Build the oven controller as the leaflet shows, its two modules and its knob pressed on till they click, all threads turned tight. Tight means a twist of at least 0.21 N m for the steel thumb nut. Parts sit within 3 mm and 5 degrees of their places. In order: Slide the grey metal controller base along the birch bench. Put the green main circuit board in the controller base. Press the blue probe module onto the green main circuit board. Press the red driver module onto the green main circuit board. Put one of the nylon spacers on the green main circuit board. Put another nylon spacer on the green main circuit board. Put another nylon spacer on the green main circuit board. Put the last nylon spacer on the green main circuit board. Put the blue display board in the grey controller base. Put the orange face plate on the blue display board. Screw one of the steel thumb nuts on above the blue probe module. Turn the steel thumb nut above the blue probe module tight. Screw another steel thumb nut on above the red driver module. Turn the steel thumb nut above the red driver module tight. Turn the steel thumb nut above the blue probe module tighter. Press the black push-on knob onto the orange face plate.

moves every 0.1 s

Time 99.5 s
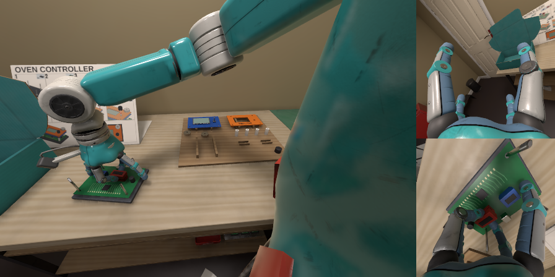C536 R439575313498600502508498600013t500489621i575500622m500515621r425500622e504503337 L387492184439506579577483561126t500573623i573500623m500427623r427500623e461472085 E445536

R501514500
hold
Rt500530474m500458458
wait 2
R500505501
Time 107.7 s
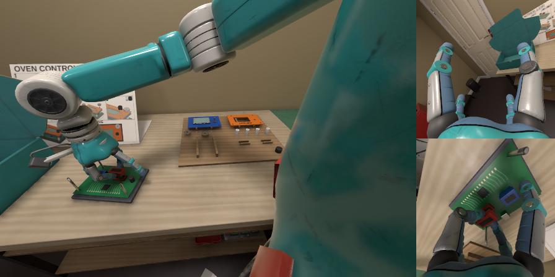C536 R439572312508600505506495600013t500490620i575500622m500516622r425500622e500500335 L387492184439507579577483561126t500573623i573500623m500427623r427500623e461472085 E445536

R500502499503501495500
R500503499
R500503500501500499500
R500503499
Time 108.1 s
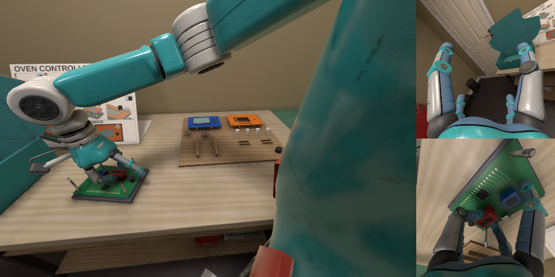C536 R438574312512599507507492599013t500490620i575500622m500516622r425500622e498501332 L387492184439507579577483561126t500573623i573500623m500427623r427500623e461472085 E445536

R501502499
R501502500
hold
hold
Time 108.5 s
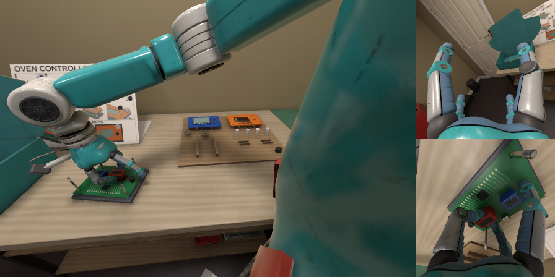C536 R438574312512599507507492599013t500490619i575500622m500516622r425500622e498501332 L387492184439507579577483561126t500573623i573500623m500427623r427500623e461472085 E445536

R501503500
R501505500
R501506500
R501507500
